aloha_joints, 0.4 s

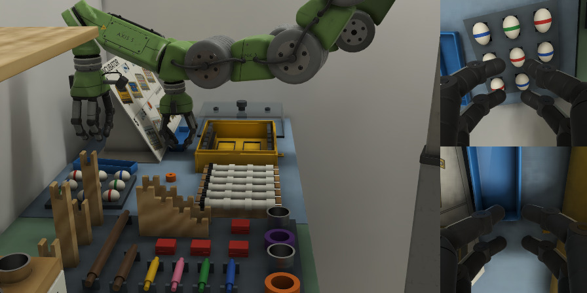R joints -17 29 37 25 142 114 -44, 602 -40 873, -4 -3 -100, -92 -40 5, 16, tips 18 -16 147, 18 16 147, -18 16 147, -18 -16 147. L joints 8 30 40 40 55 -142 -30, 632 271 992, 0 0 -100, -21 98 0, 16, tips 18 16 147, 18 -16 146, -18 -16 146, -18 16 146. Torso joints 759. Base. Camera -149 1117 1363, 44 -83 -34, -88 -47 -2
[0.132, 0.524, 0.700, 0.696, 0.968, -2.480, -0.517, 0.13, 0.018, 0.016, 0.147, 0.018, -0.016, 0.146, -0.018, -0.016, 0.146, -0.018, 0.016, 0.146, -0.300, 0.502, 0.638, 0.438, 2.471, 1.989, -0.766, 0.12, 0.018, -0.016, 0.147, 0.018, 0.016, 0.147, -0.018, 0.016, 0.147, -0.018, -0.016, 0.147, 0.759, 0.000, 0.000, 0.000]

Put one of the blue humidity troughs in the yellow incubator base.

[0.132, 0.524, 0.700, 0.696, 0.968, -2.480, -0.517, 0.13, 0.018, 0.016, 0.147, 0.018, -0.016, 0.146, -0.018, -0.016, 0.146, -0.018, 0.016, 0.146, -0.213, 0.470, 0.702, 0.457, 2.457, 2.020, -0.844, 0.13, 0.018, -0.016, 0.147, 0.018, 0.016, 0.146, -0.018, 0.016, 0.146, -0.018, -0.016, 0.146, 0.759, 0.000, 0.000, 0.000]
